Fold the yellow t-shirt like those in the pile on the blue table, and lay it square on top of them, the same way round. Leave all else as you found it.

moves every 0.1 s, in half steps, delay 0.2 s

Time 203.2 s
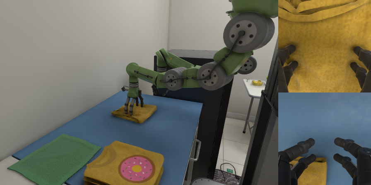C521 R534600511499600500591500458036t519474646i518527647m482526647r482474647e607560480 L490617484500600499549501587112t518564647i518436647m482436647r482564646e547551426

L506500492
L509502487502490500500m500501500r500501501
L511502481502478500500
L513504477502472500500
L513504479500470500500m500500499
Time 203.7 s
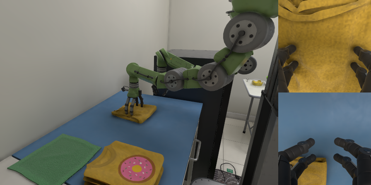C521 R534600511500600500591500458036t519474646i518527647m482526647r482474647e607560480 L490617483500600500545500589112t518564647i518436647m482437647r482565647e547551425

L513504479500470500500r500499500
L513504477500470500500i500499500
L513506477500470500500m500499500
L513506479500470500500r500499499
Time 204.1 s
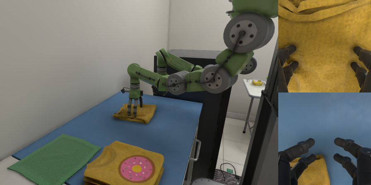C521 R534600511499600500591500458036t519474646i518527647m482526647r482474647e607560480 L492617480500600501525499597111t518564647i518437647m482437646r482564647e549555422

L513506479500470500500
L513506479498472500500
L511506485498482498500
L509504491500492498500
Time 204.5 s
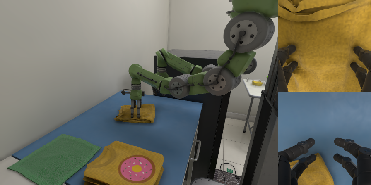C521 R534600511499600500591500458036t519474646i518527647m482526647r482474647e607560480 L493618477499600501504499600112t518564647i518436647m482436646r482564646e552558419

hold
Lm500501501
Lr500500501
hold
Lt501499499i500499499
hold
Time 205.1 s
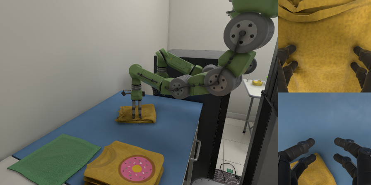C521 R534600511499600500591500458036t519474646i518527647m482526647r482474647e607560480 L494618476500600500499500600112t518564647i518436647m482436647r482564647e552558418

hold
hold
hold
Lr500499500
Lt499500501i500500501m500501500
hold
hold
hold
hold
Lt500501500
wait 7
Lt501499500
Li500500499
hold
hold
hold
Lt500500499r500500499
hold
Lt499500500i500499501
hold
Lr500500501
hold
L506504494500498500500
L511506487500486500500
L515506477500474500500
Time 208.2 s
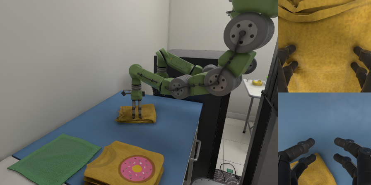C521 R534600511499600500591500458036t519474646i518527647m482526647r482474647e607560480 L494618476500600500499500600112t518564646i518436647m482436647r482564646e552558418

L520504471500466500500r500499500
L520506469500466500500i500500499
L518506471500466500500
L518506471500466500500
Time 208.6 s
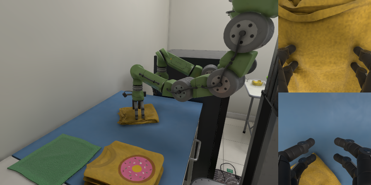C521 R534600511499600500591500458036t519474646i518527647m482526647r482474647e607560480 L496618472500600500480500598112t518564646i518436647m482436647r482564647e554560416

L518506471500464500500i500499500
L518506471500466500500
L518508471498466500500t501500500r500499501
L518508471498466500500
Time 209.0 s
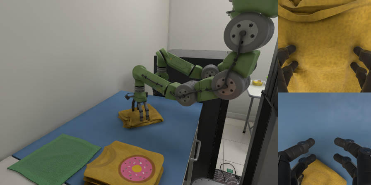C521 R534600511500600500591500458036t519474646i518527647m482526647r482474647e607560480 L499618468499600501457499590112t518564646i518436646m482436647r482564646e558564412

L520506473500464498500i500499501
L520506471500464500500
L520508471500464500500
L518508471500466500500r500499500
